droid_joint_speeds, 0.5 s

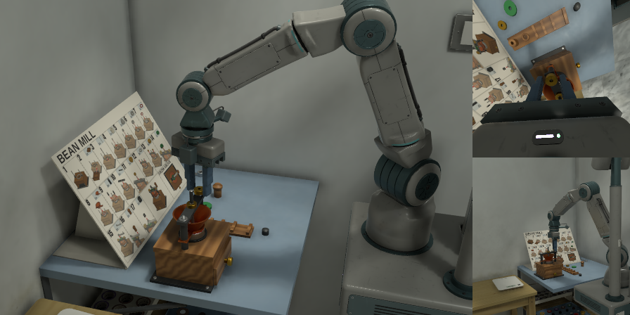R joints -44 19 -33 105 12 59 115, 503 138 179, 0 1 -100, -95 32 0, 34. Torso joints 431. Camera 169 1090 767, 23 -86 -46, -97 -26 1

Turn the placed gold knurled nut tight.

[0.34, -0.06, 0.43, 0.00, -0.18, -0.02, -2.07, 0.69, 0.000]
